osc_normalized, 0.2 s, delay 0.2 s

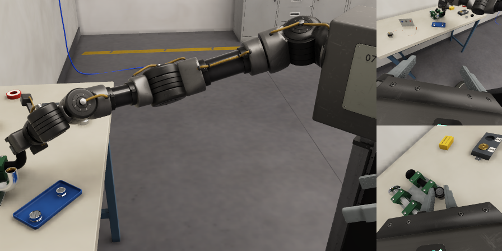R 633 -768 105, 2 -78 -62, -100 -3 0, 23. L 512 56 297, 18 -82 -54, -98 -10 -18, 110. Camera 1054 147 717, -67 -53 -52, -63 78 1

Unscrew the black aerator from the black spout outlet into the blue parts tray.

[-0.005, -0.005, 0.004, -0.002, 0.001, 0.508, 1.00, 0.000, 0.001, 0.000, 0.000, 0.000, 0.001, -1.00]
